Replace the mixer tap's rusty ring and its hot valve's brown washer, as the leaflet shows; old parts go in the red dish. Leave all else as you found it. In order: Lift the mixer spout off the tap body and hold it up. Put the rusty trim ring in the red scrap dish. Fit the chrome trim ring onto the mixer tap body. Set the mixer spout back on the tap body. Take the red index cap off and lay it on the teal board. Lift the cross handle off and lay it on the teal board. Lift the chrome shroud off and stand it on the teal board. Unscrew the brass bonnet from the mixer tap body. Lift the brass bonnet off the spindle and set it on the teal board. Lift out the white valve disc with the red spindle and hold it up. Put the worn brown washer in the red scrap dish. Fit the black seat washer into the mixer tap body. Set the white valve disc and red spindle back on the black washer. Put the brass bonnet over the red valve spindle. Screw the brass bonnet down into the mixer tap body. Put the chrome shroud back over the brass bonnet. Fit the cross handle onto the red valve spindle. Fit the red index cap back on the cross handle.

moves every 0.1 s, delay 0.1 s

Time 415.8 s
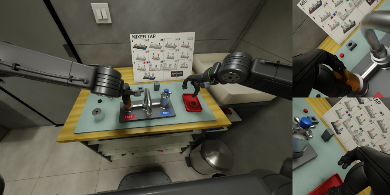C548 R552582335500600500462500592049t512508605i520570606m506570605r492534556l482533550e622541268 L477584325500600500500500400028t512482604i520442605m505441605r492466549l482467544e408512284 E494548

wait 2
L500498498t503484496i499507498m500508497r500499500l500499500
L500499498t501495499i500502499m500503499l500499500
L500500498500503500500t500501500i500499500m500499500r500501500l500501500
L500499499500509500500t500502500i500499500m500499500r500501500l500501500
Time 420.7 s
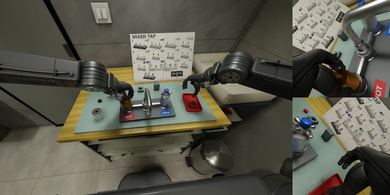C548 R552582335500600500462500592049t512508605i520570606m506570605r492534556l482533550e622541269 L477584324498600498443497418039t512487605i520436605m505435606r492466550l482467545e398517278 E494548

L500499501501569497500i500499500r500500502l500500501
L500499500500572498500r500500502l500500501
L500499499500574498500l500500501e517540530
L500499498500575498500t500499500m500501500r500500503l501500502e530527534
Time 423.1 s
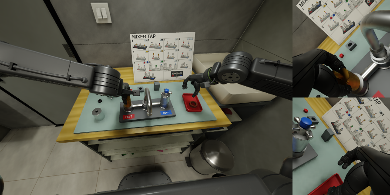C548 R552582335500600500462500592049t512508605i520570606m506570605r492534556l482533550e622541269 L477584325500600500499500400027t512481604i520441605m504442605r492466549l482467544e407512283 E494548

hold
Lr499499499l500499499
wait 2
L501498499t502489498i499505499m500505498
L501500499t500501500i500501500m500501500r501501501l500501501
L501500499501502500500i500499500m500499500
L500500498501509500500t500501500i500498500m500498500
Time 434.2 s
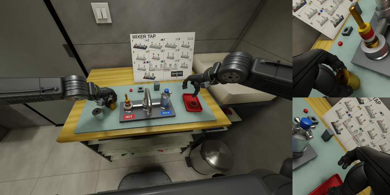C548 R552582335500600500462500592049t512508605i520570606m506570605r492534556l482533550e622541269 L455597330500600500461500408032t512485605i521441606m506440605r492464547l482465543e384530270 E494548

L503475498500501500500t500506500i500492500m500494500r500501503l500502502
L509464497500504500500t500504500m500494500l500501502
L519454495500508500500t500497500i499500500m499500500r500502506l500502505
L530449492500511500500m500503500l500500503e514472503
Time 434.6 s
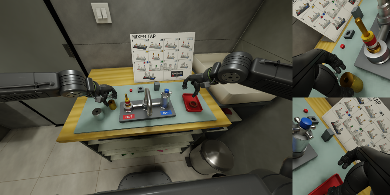C548 R552582335500600500462500592049t512508605i520570606m506570605r492534556l482533550e622541269 L456591329500600500460500408042t512489605i521434606m506435605r492465549l482466544e384528269 E494548

L539450490500513500500m500503500r500500503e520470508
L545457489500513500500i500501499r500500502l501500501e524471512
L543473489500512500500r500500503l501501503e523479515
L536494490500510499500r500500502
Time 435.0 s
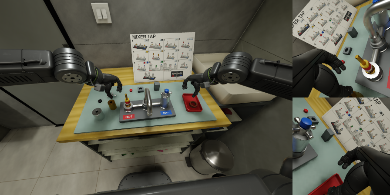C548 R552582335500600500462500592049t512508605i520570606m506570605r492534556l482533550e622541269 L467575327499600500449499414035t512485605i520437606m505437605r492466553l482466547e390519270 E494548

L525511493500508499500
L515522495500507499500
L507521497
L502514498
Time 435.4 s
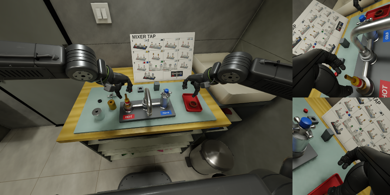C548 R552582335500600500462500592049t512508605i520570606m506570605r492534556l482533550e622541269 L476576325500600500440499420035t512484605i520437605m505437605r492466555l482467550e395517275 E494548

hold
L500502498500501500500
hold
hold
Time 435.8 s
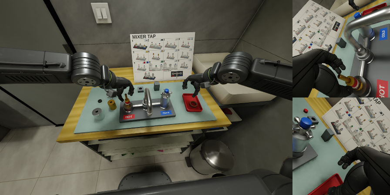C548 R552582335500600500462500592049t512508605i520570606m506570605r492534556l482533550e622541269 L477579324500600500439500421035t512484605i520437605m505437605r492466555l482467550e395519277 E494548

hold
L499508500
L499517500501500500500
L499524500
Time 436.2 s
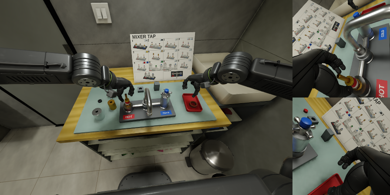C548 R552582335500600500462500592049t512508605i520570606m506570605r492534556l482533550e622541269 L477580324500600500438500421035t512484605i520437605m505437605r492466555l482467550e395519277 E494548

L499524500e501509507
L499520499r500501500
L499514499
L500508499
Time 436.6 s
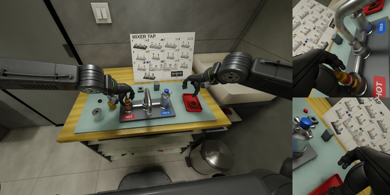C548 R552582335500600500462500592049t512508605i520570606m506570605r492534556l482533550e622541269 L477588325500600500438500421035t512484605i520437605m505437605r492466555l482467550e395522279 E494548

hold
hold
Lt500496500i500502500m500503500
Lt500494500i500505500m500505500
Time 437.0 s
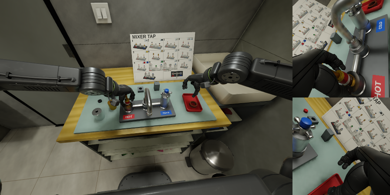C548 R552582335500600500462500592049t512508605i520570606m506570605r492534556l482533550e622541269 L477589325500600500438500421035t512484605i520437605m505437605r492467555l482467550e395523280 E494548

Lt500494500m500505500
Lt500494499i500504500m500505500
Lt500494500i500504500m500505500
Li500504500m500505500
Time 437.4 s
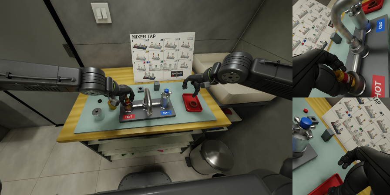C548 R552582335500600500462500592049t512508605i520570606m506570605r492534556l482533550e622541269 L477589325500600500438500421023t512478605i520442605m505443605r492467555l482467550e395523280 E494548

Lt500501500i500504500m500505500
Li500504500m500505500
Li500504500m500501500
Li500505500
Li500505500
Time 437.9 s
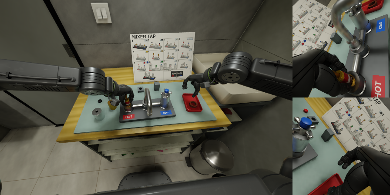C548 R552582335500600500462500592049t512508605i520570606m506570605r492534556l482533550e622541269 L477589325500600500438500421018t512479605i520448605m505448606r492467555l482467550e395523280 E494548

Lt500497500i500502500m500501500
Lt501492498i499501499m500504498l500500499
Lt501489497i499502498m500505498r500500498l500500498
Lt501491498
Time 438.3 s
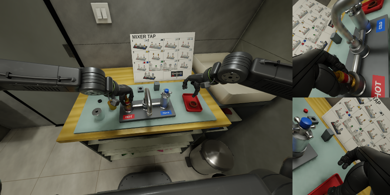C548 R552582335500600500462500592049t512508605i520570606m506570605r492534556l482533550e622541269 L477589325500600500438500421017t512478605i520449606m506448606r492467555l482467550e395523280 E494548

Lt501492498i499505499r500500497l501500498
Lt501491498m499505498l501500498
Li499505499r500500498
Lr500500498l500500498
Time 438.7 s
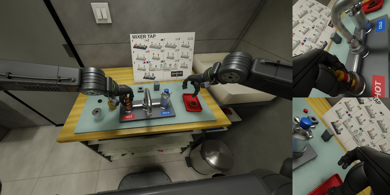C548 R552582335500600500462500592049t512508605i520570606m506570605r492534556l482533550e622541269 L477589325500600500438500421016t513477604i520449605m506449605r492467552l483467548e395523280 E494548

Lr500500498l500500498
hold
R496497498t500504500i500497500m500495500 L499497498t500490498r500500498l500499498
R489492497500501500500 L499491498
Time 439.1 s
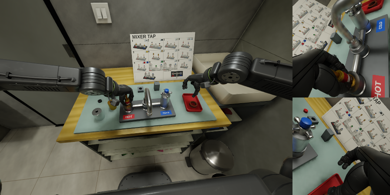C548 R552582335500600500462500592049t512508605i520570606m506570605r492534556l482533550e622541269 L477589325500600500438500421015t513477604i520449605m505449605r492467550l482467545e395523280 E494548

R477483495500503500500t500504500i500496500m500495500 L499485498
R463474494500504500500t500504500i500495500m500497500 L497481498r500499499l500499499
R450467492501505500500t500504500m500498500 L488479497
R442464491501506500500i500498500e464457538 L472478494
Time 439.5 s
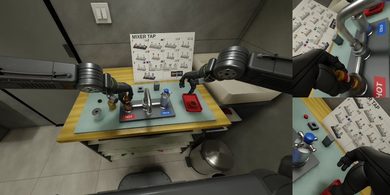C548 R544577334500600500465500594039t513513605i520565606m506564605r492534556l482533550e619537273 L477585325500600500438500421015t512477605i520449605m505449605r492466548l482466544e395521279 E494548

R438464489501506500500t501511498i499494499m500494499r500500499l500500499e457454538 L455479491
R436465489500506500500t500501499i500499499m500499500r500501500l501500500e450448533 L443480488i499505498r499499499l500499499
R435468489500506500500t500499500e443444527 L436482487
R434472489500506500500e437441519 L433483486t500489497i499506498
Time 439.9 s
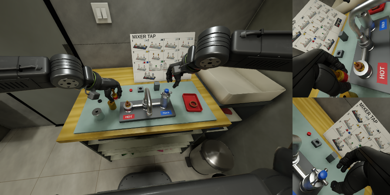C548 R525565332500600500471500596029t513519604i519561605m506561605r492534555l482533550e607523285 L463578322500600500438500421015t512477605i520449605m505449605r492465548l482465543e386522268 E494548

R433477489500506500500e432447516 L431484486t500487496i499507498m500506498r500499499
R432482488500506501500m500501500e428451510 L431485485
R432491489500507501500e425459508 L431486485t501487496r500499500
R432502489501507501500r500499500e424470508 L431486485
